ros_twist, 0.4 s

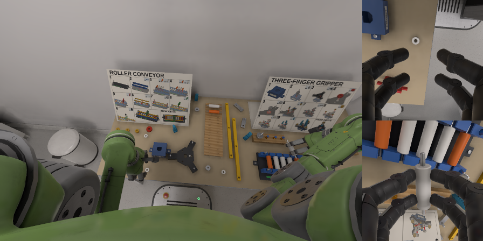R 363 -497 114, 1 27 -96, -32 91 26, 14, tips 19 -14 147, 18 16 146, -18 16 146, -18 -14 146. L 216 179 161, 0 0 -100, -100 -6 0, 33, tips 18 25 146, 18 -25 147, -18 -25 147, -18 25 147. Base. Camera 95 4 817, 47 4 -88, 8 -100 0

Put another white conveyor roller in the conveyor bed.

right_twist: {linear: {x: -0.104, y: -0.186, z: -0.074}, angular: {x: 0.14, y: 0.19, z: -0.62}}
right_gripper: {position: 0.000}
right_thumb: {thumb_x: 0.000, thumb_y: 0.000, thumb_z: 0.000}
right_index: {index_x: 0.000, index_y: 0.000, index_z: 0.000}
right_middle: {middle_x: 0.000, middle_y: 0.000, middle_z: 0.000}
right_ring: {ring_x: 0.000, ring_y: 0.000, ring_z: 0.000}
left_twist: {linear: {x: 0.000, y: -0.002, z: 0.000}, angular: {x: 0.00, y: 0.00, z: 0.00}}
left_gripper: {position: 0.033}
left_thumb: {thumb_x: 0.000, thumb_y: 0.000, thumb_z: 0.000}
left_index: {index_x: 0.000, index_y: 0.000, index_z: 0.000}
left_middle: {middle_x: 0.000, middle_y: 0.000, middle_z: 0.000}
left_ring: {ring_x: 0.000, ring_y: 0.000, ring_z: 0.000}
cmd_vel: {linear: {x: 0.000, y: 0.000}, angular: {z: 0.000}}
